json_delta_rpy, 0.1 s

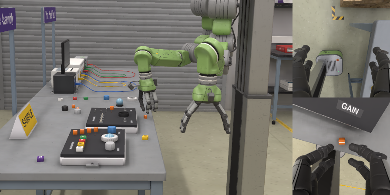R 362 -3 46, -13 -5 -99, 35 -94 0, 30, tips 18 -23 147, 18 23 146, -18 23 146, -18 -23 147. L 213 616 127, 0 -1 -100, 100 -5 0, 126, tips 18 74 147, 18 -74 147, -18 -74 147, -18 74 147. Base. Camera 487 2004 518, -5 -98 -20, -100 5 2

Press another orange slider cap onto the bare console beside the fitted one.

{"right": {"position": {"x": -0.1, "y": -0.4, "z": -3.8}, "grip": 0.22, "thumb": {"thumb_x": 0.0, "thumb_y": 2.5, "thumb_z": 0.3}, "index": {"index_x": 0.0, "index_y": -2.0, "index_z": 0.0}, "middle": {"middle_x": 0.0, "middle_y": -1.9, "middle_z": 0.0}, "ring": {"ring_x": 0.0, "ring_y": 2.0, "ring_z": 0.4}}}
